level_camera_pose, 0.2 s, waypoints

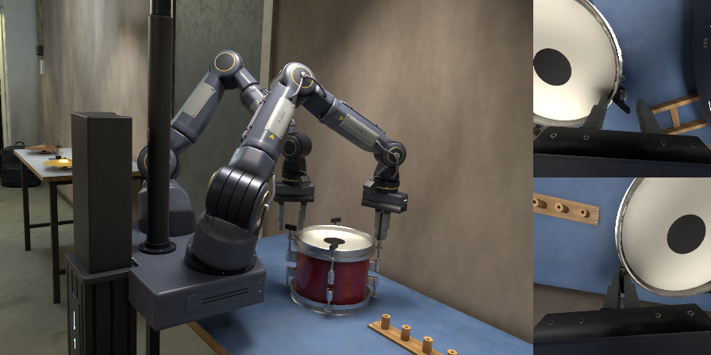R 332 376 1203, 0 100 0, -79 0 62, 6. L 89 377 1245, 0 100 0, -98 0 -17, 46. Base. Camera 575, 1 19 98, 100 -6 0
R583594551500600500421500562006 L522594561500600500402500483046 B500500500

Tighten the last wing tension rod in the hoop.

R583594551500600500422500562000 L522594561500600500419500441006
